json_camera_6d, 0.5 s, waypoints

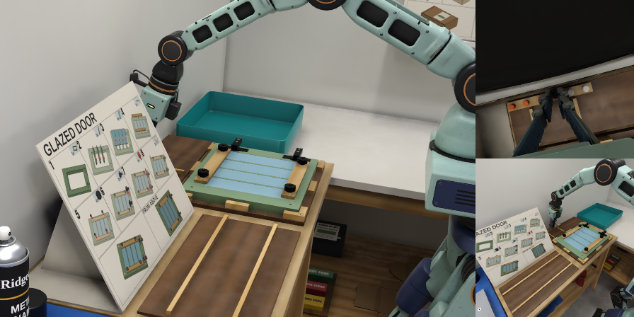R -231 1 1781, -36 85 39, 22 -33 92, 13. Base. Camera 1534, 9 -93 -35
{"arm": {"position": [-0.231, 0.001, 1.781], "rotation": [-0.908, -0.413, 0.069, 0.219, -0.328, 0.919], "gripper": 0.013}, "base": [0.000, 0.000, 0.000]}

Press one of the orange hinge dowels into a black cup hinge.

{"arm": {"position": [-0.231, 0.001, 1.781], "rotation": [-0.908, -0.413, 0.069, 0.218, -0.328, 0.919], "gripper": 0.000}, "base": [0.000, 0.000, 0.000]}
